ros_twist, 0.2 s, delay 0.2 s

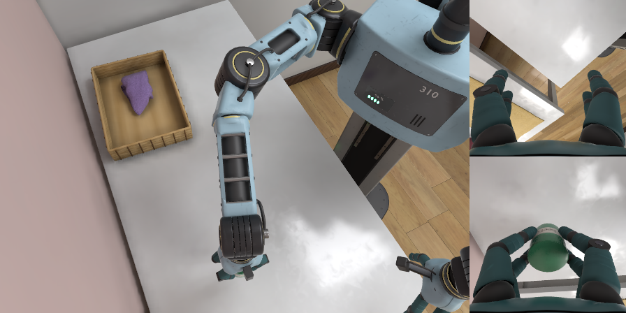R 580 -76 115, 0 0 -100, -86 51 0, 29, tips 19 -22 130, 19 23 131, -19 26 131, -19 -25 131. L 405 241 160, 0 0 -100, -97 -26 0, 112, tips 19 66 132, 19 -66 131, -19 -66 131, -19 66 131. Base. Camera 706 10 886, -37 -30 -88, -63 78 0

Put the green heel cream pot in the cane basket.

right_twist: {linear: {x: -0.071, y: -0.194, z: 0.002}, angular: {x: 0.00, y: 0.00, z: 0.00}}
right_gripper: {position: 0.014}
right_thumb: {thumb_x: 0.000, thumb_y: 0.000, thumb_z: 0.000}
right_index: {index_x: 0.000, index_y: 0.000, index_z: 0.000}
right_middle: {middle_x: 0.000, middle_y: 0.000, middle_z: 0.000}
right_ring: {ring_x: 0.000, ring_y: 0.000, ring_z: 0.000}
left_twist: {linear: {x: 0.000, y: 0.000, z: 0.000}, angular: {x: 0.00, y: 0.00, z: 0.00}}
left_gripper: {position: 0.112}
left_thumb: {thumb_x: 0.000, thumb_y: 0.000, thumb_z: 0.000}
left_index: {index_x: 0.000, index_y: 0.000, index_z: 0.000}
left_middle: {middle_x: 0.000, middle_y: 0.000, middle_z: 0.000}
left_ring: {ring_x: 0.000, ring_y: 0.000, ring_z: 0.000}
cmd_vel: {linear: {x: 0.000, y: 0.000}, angular: {z: 0.00}}
